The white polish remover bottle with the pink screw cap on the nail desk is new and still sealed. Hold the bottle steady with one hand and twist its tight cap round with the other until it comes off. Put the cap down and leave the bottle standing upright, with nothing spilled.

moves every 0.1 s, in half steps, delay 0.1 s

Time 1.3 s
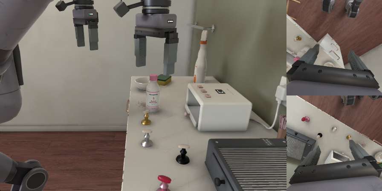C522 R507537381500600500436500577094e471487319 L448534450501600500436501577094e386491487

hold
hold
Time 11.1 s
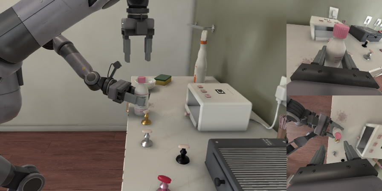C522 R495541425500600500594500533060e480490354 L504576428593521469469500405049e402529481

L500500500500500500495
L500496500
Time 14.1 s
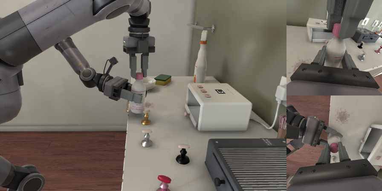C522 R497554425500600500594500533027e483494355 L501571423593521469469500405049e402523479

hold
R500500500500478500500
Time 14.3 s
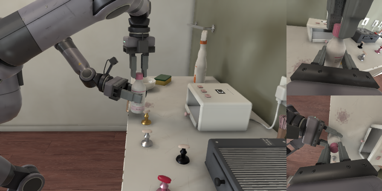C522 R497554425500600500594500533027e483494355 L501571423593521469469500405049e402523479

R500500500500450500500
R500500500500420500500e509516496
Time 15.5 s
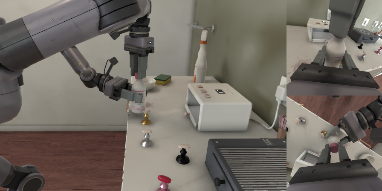C522 R496554424498600500425499566027e485500353 L501571423593521470469499405049e402524479

R504498500500386496500
R504500500501388497500e499496503
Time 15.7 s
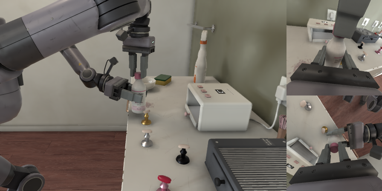C522 R496554424499600500404499529027e485499353 L501571424593521470469499405049e402524479

R505500502501388497500
R505498502501388497500
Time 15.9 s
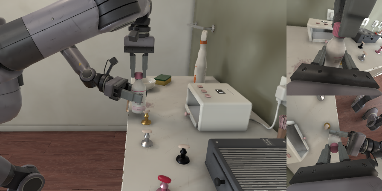C522 R497554424499600499402498478027e485499353 L501571424593521470469500405049e402524479

R505500502503388497500e498496501
R503500503503386497500
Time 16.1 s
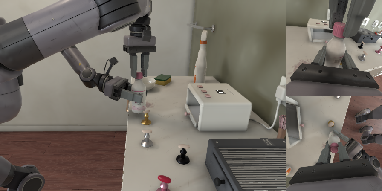C522 R497554424499600499419498441027e485499353 L501572424593521470469500405049e403524479

R502498506503388497500
R502498506504388499500e500498500
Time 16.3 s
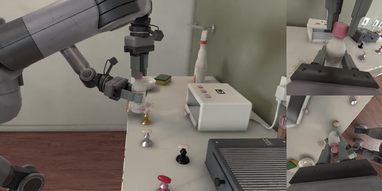C522 R497554424499600498450498413027e485500354 L501571423593521470469501405049e403523479

R504498505504388499500
R501498504504386499500e499496496
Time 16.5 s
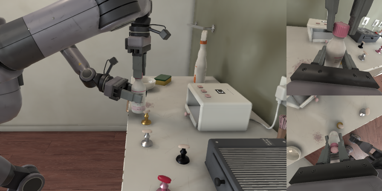C522 R497554424499600498479498402027e485499354 L501572423593521470469501405049e403523479

R501500504504386500500
R500498504504388500500
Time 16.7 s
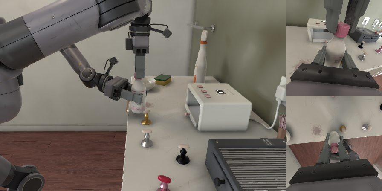C522 R497554424500600498521498402027e485499354 L501572423593521470469501405049e403523479

R500498504504392500500
R499500503502412499500
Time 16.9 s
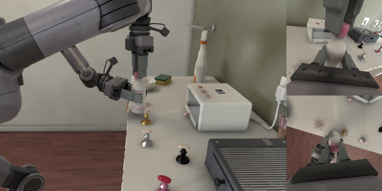C522 R497553425500600499558500419027e485500354 L501571423593521469469500405049e403523479

R501500502502436499500
R500494500502466499500
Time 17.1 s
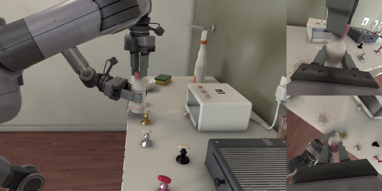C522 R497554425500600499580500439027e486501354 L501571423593521469469499405049e402523479

R500488500500488500500
R500484500
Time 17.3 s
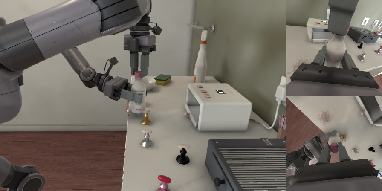C522 R497553425500600500585500447027e486501354 L501572423593521469469500405049e403523479

R500486500
R500492500
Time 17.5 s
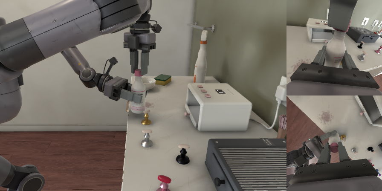C522 R497551425500600500585500448027e486500354 L501571423593521469469500405049e403523479

hold
hold
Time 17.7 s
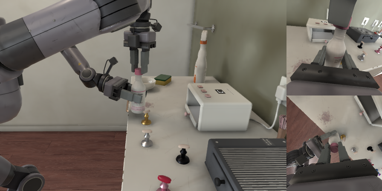C522 R497550425500600500585500448027e485500354 L501571423593521469469500405049e403523479

hold
R501486497500502500500
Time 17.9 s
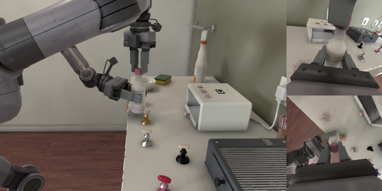C522 R497550425500600500585500448027e485500354 L501571423593521469469500405049e403523479

R506472493500506500500
R527472470500516500500
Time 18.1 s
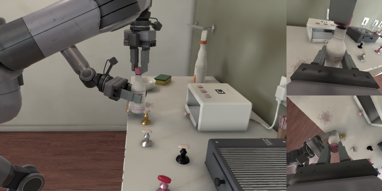C522 R498548424500600500584500446027e485499354 L501571423593521469469500405049e403523479

R550482442500524500500e495488455
R564500423500528500500e496496441 L505500502
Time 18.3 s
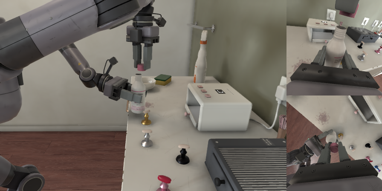C522 R501546421500600500581500441027e485498352 L501571423593521469469500405049e403523479

R567518420500530500500 L509500507
R563546426500530500500 L518502514
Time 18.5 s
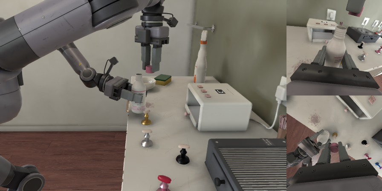C522 R508546412500600500574500433027e484498346 L502571424593521469469500405049e403524479

R554570436500526500500e502520456 L525504520
R542588449499520498500e501512470 L533506528
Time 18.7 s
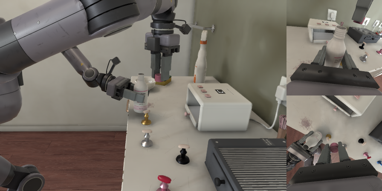C522 R515552404499600501566501425027e485500340 L504572425593521469469500405049e403525479

R533596459499516498500e503516480 L538506532
R524604469500512500500e505520491 L538508532
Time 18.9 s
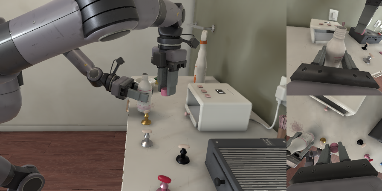C522 R519562399500600500561500420027e485502336 L508572429593521469469500405049e403527479

R517606478500510500500e507520502 L533512528
R508596488500506500500e508518510 L523512521
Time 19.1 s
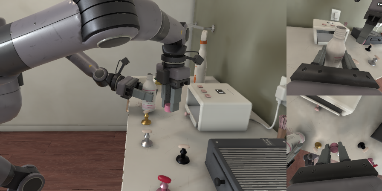C522 R521574396500600500557500418027e486504335 L512574432593521469469500405049e403532479

R502586495500504500500e507512519 L516514513
R501560497e506510515 L509514507
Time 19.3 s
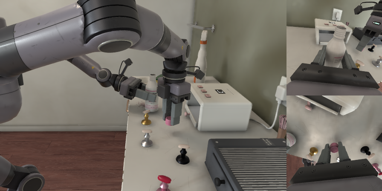C522 R522584395500600500555500417027e486506336 L514575434593521469469500405049e403535479

R500534500 L503510503
hold
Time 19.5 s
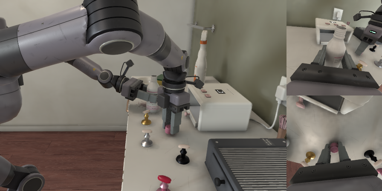C522 R522590395500600500555500416027e487508338 L515576434593520469469500405049e403539478

R500506500 L498508501
hold
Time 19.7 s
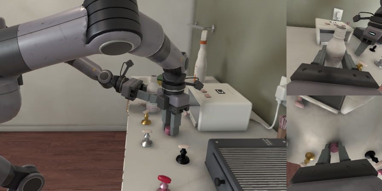C522 R522590395500600500555500416027e487508338 L515576434593520469469500405049e403539478

hold
R500506500501500502534 L500508500499500503540
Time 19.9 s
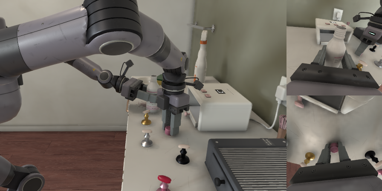C522 R522590395500600500555500416027e487508338 L515576435593520469469500405049e403539478

L500508500499500503540
L500508500501500502540
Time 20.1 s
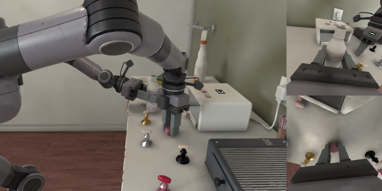C522 R522590395500600500555500416027e487508338 L515576435593520469469500405049e403539478

L500508500500500500538
hold
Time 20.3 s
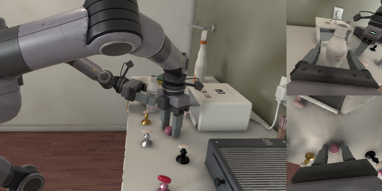C522 R522591395499600500555500416057e487508338 L515577435593521469469500405093e403539478

hold
R501496502 L498498501
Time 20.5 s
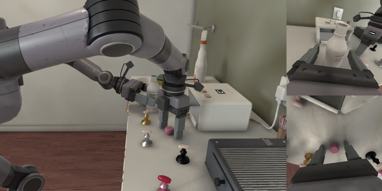C522 R522591395499600500555500416061e487508338 L515577435593521469469500405093e402540478

R501486502 L490498502
R500470500 L477500507
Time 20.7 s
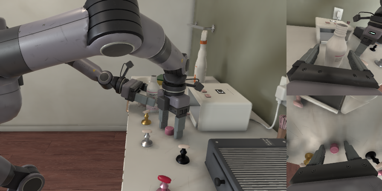C522 R522590395499600500555500416061e487508338 L515577435593520469469500405093e402540478

R500444500 L456500515
R500422500 L440498522
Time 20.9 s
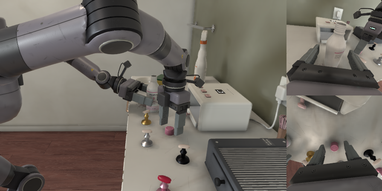C522 R522586395499600500555500416061e487507338 L512577436593520469469500405093e402538480

R500410500499500498500 L424494526
R502414499 L416488527e460452561
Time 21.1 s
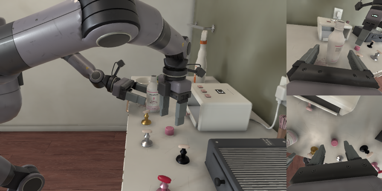C522 R522577395500600500555500416061e486504336 L504577438593521470469500405093e399534486

R500436500 L424478526
R500460500 L437472520
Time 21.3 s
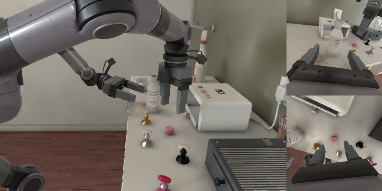C522 R522568395500600500555500416061e484501335 L495575441593521470469500405093e394529492

R500482500 L456478515
L473484508
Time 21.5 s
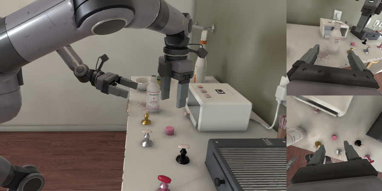C522 R522565395500600500555500416061e484499335 L489572443593521470469500405093e390525497

R500500500 L488494503
L496498501
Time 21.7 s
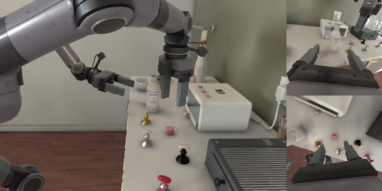C522 R522564395500600500555500416061e483499335 L487571444593521470469500405093e388523499

hold
hold
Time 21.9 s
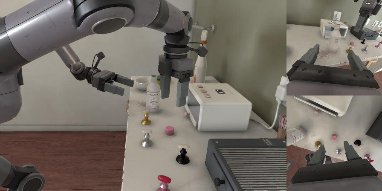C522 R522564395500600500555500416061e483499335 L486571444593521470469500405093e388522499

hold
hold
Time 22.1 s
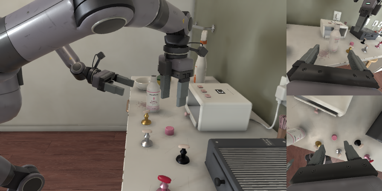C522 R522564395500600500555500416061e483499335 L486571444593521469469500405093e388522499

hold
hold
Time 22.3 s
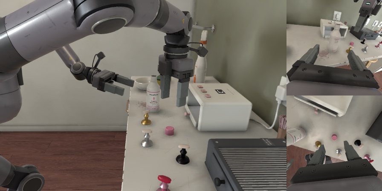C522 R522564395500600500555500416061e483499335 L486571444593521469469500405093e388522499

hold
hold
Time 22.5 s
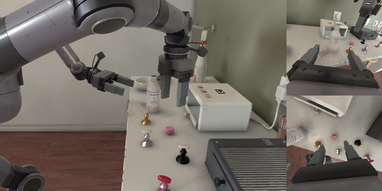C522 R522564395500600500555500416061e483499335 L486571444593521469469500405093e388522499

done
